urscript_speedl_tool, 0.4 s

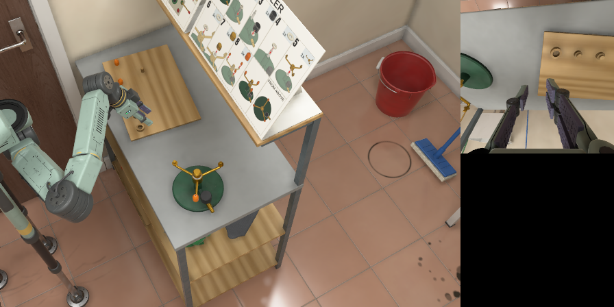R -254 1472 1051, 44 88 17, -42 3 91, 33. Base. Camera 1601, 1 85 53, 100 -2 0

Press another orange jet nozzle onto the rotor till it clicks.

speedl(in_tool([0.027, 0.235, 0.004, -0.25, 0.04, -0.49]), a=5)
rq_move(185)
set_base([0.000, 0.000, 0.000])
